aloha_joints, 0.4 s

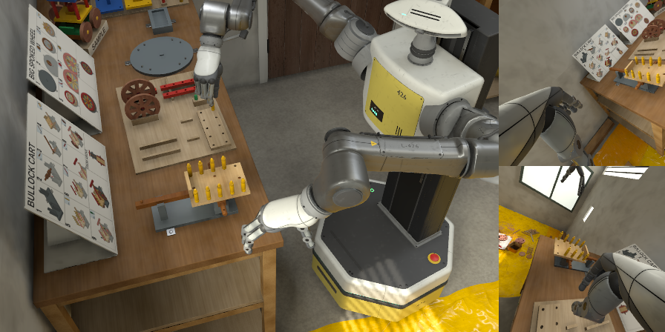R joints 109 91 -91 124 110 -48 7, 573 -260 190, 4 4 -100, 69 73 5, 12, tips 15 31 134, 16 70 135, 7 47 80, -11 44 71. L joints -52 146 70 78 128 -60 -4, 688 320 293, 0 0 -100, -86 52 0, 104, tips 9 10 133, 25 -112 135, 7 -113 135, -11 -113 131. Torso joints 542. Base. Camera 996 826 1174, -29 -60 -74, -88 47 -3
[-0.916, 2.546, 1.215, 1.354, 2.238, -1.039, -0.072, 1.00, 0.009, 0.010, 0.133, 0.025, -0.112, 0.135, 0.007, -0.113, 0.135, -0.011, -0.113, 0.131, 1.898, 1.586, -1.588, 2.156, 1.918, -0.833, 0.125, 0.11, 0.015, 0.031, 0.134, 0.016, 0.070, 0.135, 0.007, 0.047, 0.080, -0.011, 0.044, 0.071, 0.542, 0.000, 0.000, 0.000]

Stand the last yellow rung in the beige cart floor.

[-0.917, 2.548, 1.214, 1.353, 2.237, -1.038, -0.073, 1.00, 0.009, 0.010, 0.133, 0.025, -0.112, 0.135, 0.007, -0.113, 0.135, -0.011, -0.113, 0.131, 1.764, 1.812, -1.578, 2.149, 2.053, -0.847, -0.208, 0.11, 0.015, 0.031, 0.134, 0.017, 0.071, 0.135, 0.007, 0.047, 0.080, -0.011, 0.044, 0.070, 0.542, 0.000, 0.000, 0.000]
